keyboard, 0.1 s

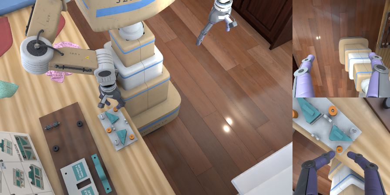R -153 1000 547, 0 100 0, -92 0 39, 28, tips 0 -23 146, 0 22 146. L 264 807 760, 0 100 0, -87 0 -50, 126, tips 0 75 146, 0 -74 147. Base. Camera 1778, -1 86 50, 100 1 0

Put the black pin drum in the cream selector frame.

R> a17 r9 s6 e3 x1
